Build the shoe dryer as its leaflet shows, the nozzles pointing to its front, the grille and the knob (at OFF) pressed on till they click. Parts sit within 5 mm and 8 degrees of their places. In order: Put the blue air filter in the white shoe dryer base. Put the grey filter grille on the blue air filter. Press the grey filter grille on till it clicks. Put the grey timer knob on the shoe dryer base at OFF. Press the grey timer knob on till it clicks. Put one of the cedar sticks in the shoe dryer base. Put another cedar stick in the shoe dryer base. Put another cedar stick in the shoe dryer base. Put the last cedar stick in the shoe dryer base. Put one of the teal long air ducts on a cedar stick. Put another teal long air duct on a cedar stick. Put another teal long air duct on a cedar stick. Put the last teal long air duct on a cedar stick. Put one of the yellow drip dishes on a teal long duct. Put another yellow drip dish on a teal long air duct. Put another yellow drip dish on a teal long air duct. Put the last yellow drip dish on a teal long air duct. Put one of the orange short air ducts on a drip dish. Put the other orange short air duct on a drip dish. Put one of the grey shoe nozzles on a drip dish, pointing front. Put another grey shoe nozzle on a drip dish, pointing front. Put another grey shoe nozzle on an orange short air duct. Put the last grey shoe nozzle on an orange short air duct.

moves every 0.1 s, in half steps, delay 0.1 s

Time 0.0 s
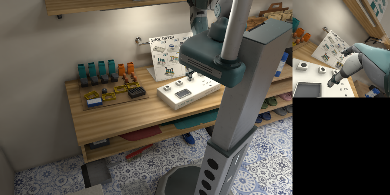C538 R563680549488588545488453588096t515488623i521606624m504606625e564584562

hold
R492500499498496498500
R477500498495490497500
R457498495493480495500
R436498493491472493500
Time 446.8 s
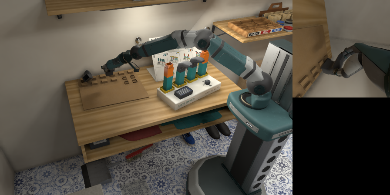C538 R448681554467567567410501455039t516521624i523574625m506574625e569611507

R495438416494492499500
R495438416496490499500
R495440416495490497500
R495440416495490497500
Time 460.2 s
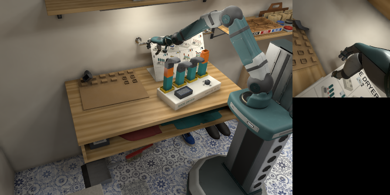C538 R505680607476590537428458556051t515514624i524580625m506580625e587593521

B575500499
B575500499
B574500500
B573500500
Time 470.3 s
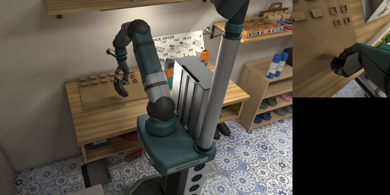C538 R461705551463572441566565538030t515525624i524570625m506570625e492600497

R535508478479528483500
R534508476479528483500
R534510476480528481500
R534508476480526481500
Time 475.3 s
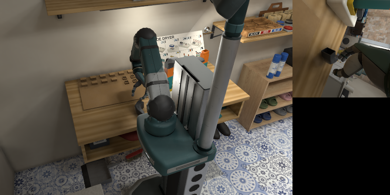C538 R488714530456560433589519459037t516522624i523574625m506574625e500615511

R464500504512474524500
R464500504512474524500
R464500504512472524500
R466498504512472524500
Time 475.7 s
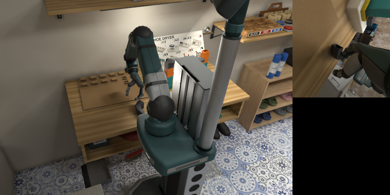C538 R480715531459558429590538479043t515518624i524576625m506576625e496611508

R466498502512472524500
R465498500512472522500
R464498500512470522500
R463500498512470522500
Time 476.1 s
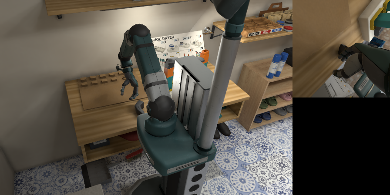C538 R471714531466557426583556505043t515518624i524576625m506576625e492607503

R463498498512470522500
R463498498512470520500
R465498498512470520500
R465498496509468519500
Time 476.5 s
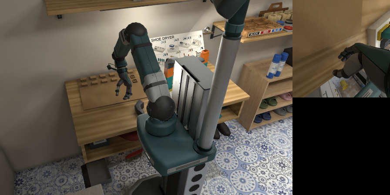C538 R463714530474559424569567528043t515518624i524576625m506576625e488604499

R464498494509468519500
R462498494511468518500
R462498494511468518500
R464498494511466516500
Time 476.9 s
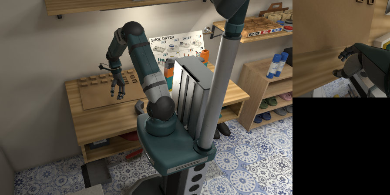C538 R455714529485562423550572549043t515518624i524576625m506576625e485601495

R464498492511466516500
R464496490511466516500
R464498490511466514500
R464498490511466514500
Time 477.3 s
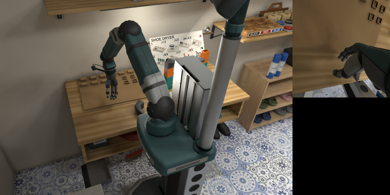C538 R448714527497567426527572564043t515518624i524576625m506576625e483599491

R463498488511466514500
R463496486511466514500
R465498486510466512500
R465498486512466512500
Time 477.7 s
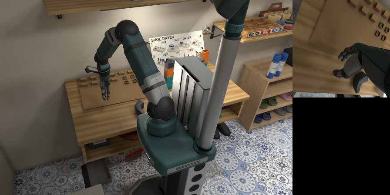C538 R440713524509573432501568573043t515518624i524576625m506576625e480597486

R465496486512466512500
R464496482512466512500
R462498482512466512500
R462498482512466512500
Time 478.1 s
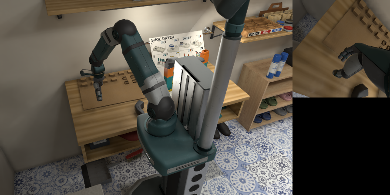C538 R432713521518580443476560576043t515518624i524576625m506576625e478595482

R464498480512464510500
R466498478514464510500
R464498478514466512500
R463496476514466510500
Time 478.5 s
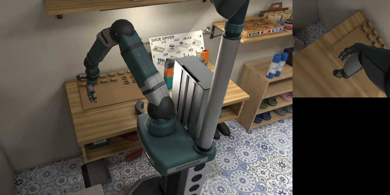C538 R425713517525587457451550572043t515518624i524576625m506576625e477593477

R465496476514466510500
R465498474514466510500
R465498472514466510500
R467498471516466509500
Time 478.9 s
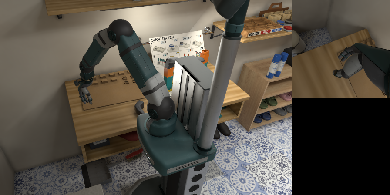C538 R418712512528592473431539561043t515518624i524576625m506576625e475591472

R467498471516466509500
R466498469516466509500
R466500469516466509500
R468498467516466509500
